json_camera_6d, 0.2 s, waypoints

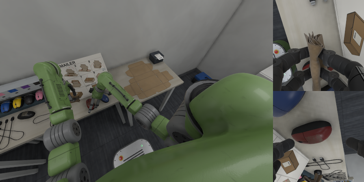R -320 68 697, -58 54 62, 18 82 -54, 77, tips 19 -43 146, 18 49 146, -18 95 135, -18 -71 146. L -444 47 652, -11 57 81, -22 -81 54, 2, tips 19 2 147, 18 -16 147, -18 -12 147, -18 6 147. Base. Camera 1490, 0 -56 -83
{"right": {"position": [-0.320, 0.068, 0.697], "rotation": [0.797, 0.200, 0.570, 0.184, 0.818, -0.545], "gripper": 0.077, "thumb": [0.019, -0.043, 0.146], "index": [0.018, 0.049, 0.146], "middle": [-0.018, 0.095, 0.135], "ring": [-0.018, -0.071, 0.146]}, "left": {"position": [-0.444, 0.047, 0.652], "rotation": [-0.971, 0.117, -0.209, -0.215, -0.811, 0.544], "gripper": 0.002, "thumb": [0.019, 0.002, 0.147], "index": [0.018, -0.016, 0.147], "middle": [-0.018, -0.012, 0.147], "ring": [-0.018, 0.006, 0.147]}, "base": [0.000, 0.000, 0.000]}

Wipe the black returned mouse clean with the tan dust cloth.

{"right": {"position": [-0.318, 0.067, 0.697], "rotation": [0.796, 0.201, 0.571, 0.183, 0.818, -0.545], "gripper": 0.076, "thumb": [0.019, -0.043, 0.146], "index": [0.018, 0.050, 0.146], "middle": [-0.018, 0.094, 0.135], "ring": [-0.018, -0.071, 0.146]}, "left": {"position": [-0.442, 0.046, 0.652], "rotation": [-0.971, 0.118, -0.209, -0.215, -0.811, 0.544], "gripper": 0.000, "thumb": [0.019, -0.010, 0.141], "index": [0.018, 0.001, 0.141], "middle": [-0.018, 0.005, 0.140], "ring": [-0.018, -0.011, 0.139]}, "base": [0.003, 0.014, 0.000]}
